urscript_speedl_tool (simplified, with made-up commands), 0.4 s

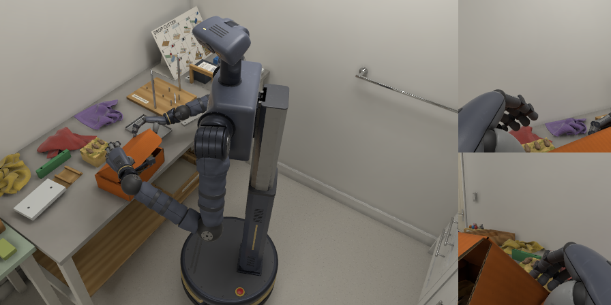R -346 1201 1292, -48 61 -64, -85 -49 17, 43, tips 17 18 124, 21 76 125, 3 77 125, -13 77 122, -27 78 110. L -361 1083 1072, -5 62 78, 68 60 -43, 68, tips 15 -5 125, 21 -88 126, 4 -88 126, -12 -89 122, -27 -88 109. Base. Camera 1312, 3 70 71, 100 -4 0

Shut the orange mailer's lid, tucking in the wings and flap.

right: speedl(in_tool([0.000, 0.000, 0.000, 0.00, 0.00, 0.00]), a=5)
right: rq_move(135)
right: set_thumb([-0.003, 0.000, 0.000])
right: set_index([0.000, 0.000, 0.000])
right: set_middle([0.000, 0.000, 0.000])
right: set_ring([0.000, 0.000, 0.000])
right: set_little([0.000, 0.000, 0.000])
left: speedl(in_tool([0.122, 0.011, 0.110, 0.23, -0.20, 0.01]), a=5)
left: rq_move(74)
left: set_thumb([0.000, 0.000, 0.000])
left: set_index([0.000, 0.000, 0.000])
left: set_middle([0.000, 0.000, 0.000])
left: set_ring([0.000, 0.000, 0.000])
left: set_little([0.000, 0.000, 0.000])
set_base([0.000, 0.000, 0.000])
